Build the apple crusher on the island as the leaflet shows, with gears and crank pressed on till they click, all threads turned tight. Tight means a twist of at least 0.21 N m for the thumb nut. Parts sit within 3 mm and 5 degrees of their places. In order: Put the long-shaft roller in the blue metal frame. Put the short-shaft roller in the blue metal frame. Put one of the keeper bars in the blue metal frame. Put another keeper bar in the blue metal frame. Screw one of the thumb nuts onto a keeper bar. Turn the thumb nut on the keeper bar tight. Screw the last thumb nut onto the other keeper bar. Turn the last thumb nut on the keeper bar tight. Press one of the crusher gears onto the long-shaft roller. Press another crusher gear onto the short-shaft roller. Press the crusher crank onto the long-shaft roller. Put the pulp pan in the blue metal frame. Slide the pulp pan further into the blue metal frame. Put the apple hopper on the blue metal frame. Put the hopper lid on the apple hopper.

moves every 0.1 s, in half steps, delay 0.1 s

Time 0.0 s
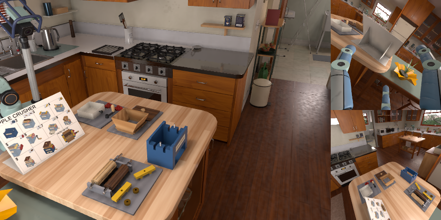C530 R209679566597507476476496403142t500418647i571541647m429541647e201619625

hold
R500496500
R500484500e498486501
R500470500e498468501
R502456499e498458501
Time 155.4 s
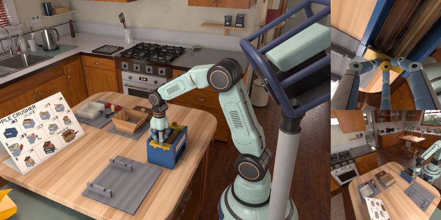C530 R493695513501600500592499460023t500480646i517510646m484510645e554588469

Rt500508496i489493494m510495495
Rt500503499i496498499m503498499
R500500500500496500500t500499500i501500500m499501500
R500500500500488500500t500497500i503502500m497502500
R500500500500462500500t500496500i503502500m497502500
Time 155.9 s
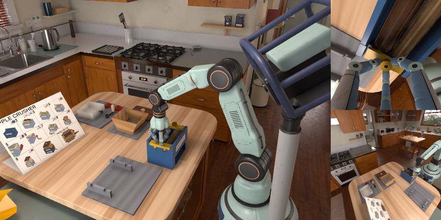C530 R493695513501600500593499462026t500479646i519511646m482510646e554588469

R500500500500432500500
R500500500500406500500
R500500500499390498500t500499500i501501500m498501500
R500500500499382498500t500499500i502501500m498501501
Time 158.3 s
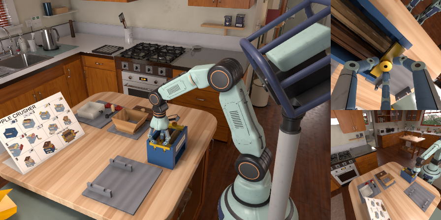C530 R494695513501600500499500400037t500474646i523513646m477513646e554588469

R500500500500384500500
R500500500500404500500
R500500500500432500500
R500500500500464500500
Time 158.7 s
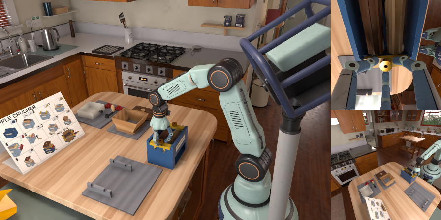C530 R493695513501600501564500423037t500474646i523513646m477513646e554588469

hold
hold
Rt500505500i495497500m504498500
Rt500510500i491495500
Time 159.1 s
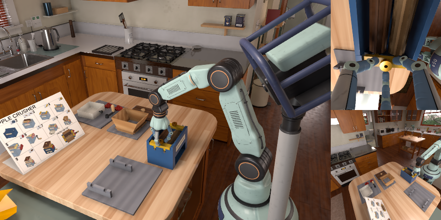C530 R494695513501600501568500426035t500474646i522513646m478513646e554588469

R502500499500502500500t500507500i495497500m504498500
R502500499500504500500t500505500i496498500m504498500
R500500500500512500500t500499499i501500499m504498500
R500502500500526500500m504497500
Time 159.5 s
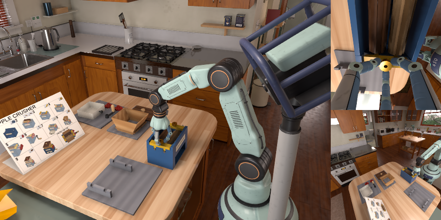C530 R494695513501600501564500423026t500479647i519511647m482511647e555588469

R500502500500548500500t500506498i493496497m505496498
R500500500500570500500t500511496i487493495m509493495
R500500500500590500500t500514495i485492494m511491493
R500500500500602500500t500511496i489493495m509492494
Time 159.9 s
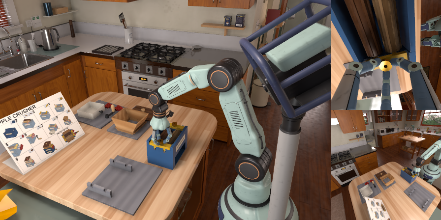C530 R494695513501600500530500405024t500480647i517510646m484511647e554588469

R500500500501608502500t500512495i489492494m510492494
R500500500501610502500t500513495i488491494m512491493
R500500500500608500500t500514494i486490492m513490492
R500500500500608500500t500515494m514489492
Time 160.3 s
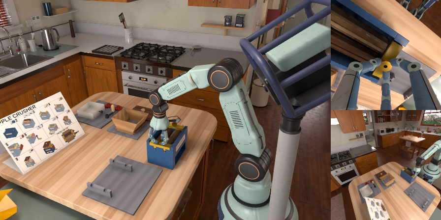C530 R493695513501600501452501412023t500480647i516510646m483511646e554588469

R502500499500608500500i486489492
R502500499501608502500t500514494
R502500499501608502500
R502500499500608500500
